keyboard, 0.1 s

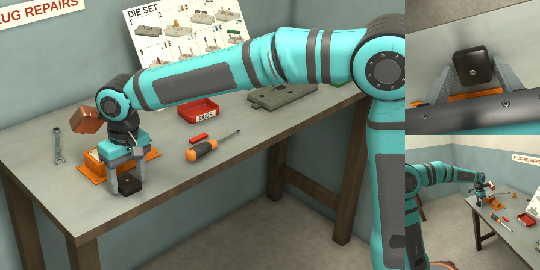R -172 782 1021, 0 100 0, -76 0 -65, 64. Base. Camera 801, 0 54 84, 100 0 0

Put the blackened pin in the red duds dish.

> r10 x3
